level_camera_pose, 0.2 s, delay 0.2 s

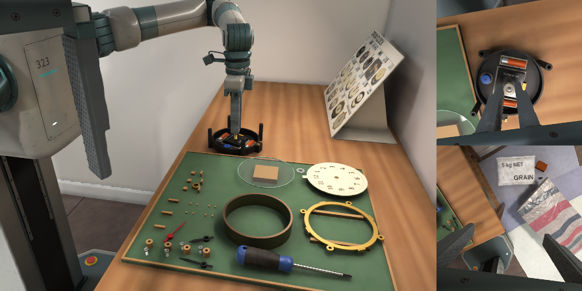R -157 159 215, 0 100 0, -74 0 -68, 128. L 51 447 932, 0 100 0, 22 0 98, 21. Base. Camera 508, 0 48 88, 100 0 0
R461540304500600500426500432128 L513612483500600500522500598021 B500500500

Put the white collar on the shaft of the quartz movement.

L513615483500600500522500598000
